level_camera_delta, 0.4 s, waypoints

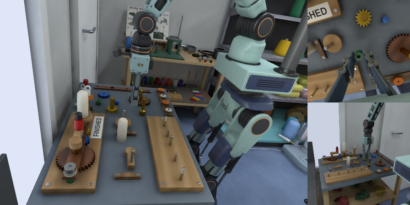R -22 366 721, -1 100 -1, -14 1 99, 21. Base. Camera 447, 7 46 89, 99 -15 0

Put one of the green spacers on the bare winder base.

R618481431500500499489
